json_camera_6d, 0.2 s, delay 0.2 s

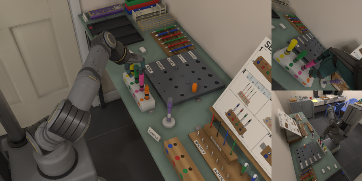R 1 -65 1100, 6 68 73, 92 -32 23, 16, tips 13 20 104, 13 59 105, 6 37 62. Base. Camera 872, -4 -69 -72
{"arm": {"position": [0.001, -0.065, 1.100], "rotation": [-0.392, -0.660, 0.640, 0.918, -0.324, 0.229], "gripper": 0.016, "thumb": [0.013, 0.020, 0.104], "index": [0.013, 0.059, 0.105], "middle": [0.006, 0.037, 0.062]}, "base": [0.000, 0.000, 0.000]}

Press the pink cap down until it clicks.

{"arm": {"position": [0.042, -0.084, 1.085], "rotation": [-0.389, -0.655, 0.648, 0.920, -0.306, 0.244], "gripper": 0.017, "thumb": [0.013, 0.020, 0.104], "index": [0.013, 0.061, 0.105], "middle": [0.006, 0.036, 0.061]}, "base": [0.000, 0.000, 0.000]}
